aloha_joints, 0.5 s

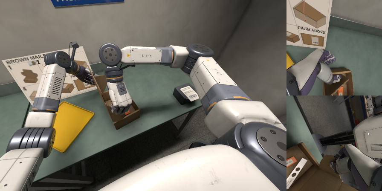R joints 87 31 -81 108 -59 95 53, 389 -45 193, 7 41 -91, -93 -30 -21, 0, tips 21 44 120, 16 55 123, 6 44 70, -9 40 62, -21 40 56. L joints 60 4 -30 64 48 -88 70, 679 -14 162, -26 -73 -63, -78 -22 58, 50, tips 15 -15 125, 21 -79 125, 4 -80 125, -12 -81 122, -28 -82 110. Torso joints 730. Base. Head -26 49. Camera 120 -34 578, 59 -28 -76, -44 -90 0
[1.042, 0.078, -0.525, 1.116, 0.830, -1.543, 1.225, 0.52, 0.015, -0.015, 0.125, 0.021, -0.079, 0.125, 0.004, -0.080, 0.125, -0.012, -0.081, 0.122, -0.028, -0.082, 0.110, 1.513, 0.545, -1.419, 1.877, -1.028, 1.660, 0.924, 0.00, 0.021, 0.044, 0.120, 0.016, 0.055, 0.123, 0.006, 0.044, 0.070, -0.009, 0.040, 0.062, -0.021, 0.040, 0.056, 0.730, 0.000, 0.000, 0.000, -0.452, 0.861]

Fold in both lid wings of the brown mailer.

[1.000, 0.103, -0.553, 1.237, 0.841, -1.570, 1.299, 0.54, 0.015, -0.013, 0.125, 0.021, -0.079, 0.125, 0.004, -0.080, 0.125, -0.012, -0.080, 0.122, -0.028, -0.082, 0.110, 1.468, 0.517, -1.409, 1.633, -0.906, 1.784, 0.782, 0.00, 0.020, 0.074, 0.103, 0.024, 0.019, 0.100, 0.006, 0.044, 0.065, -0.010, 0.040, 0.057, -0.021, 0.041, 0.053, 0.729, 0.000, 0.000, 0.000, -0.451, 0.861]
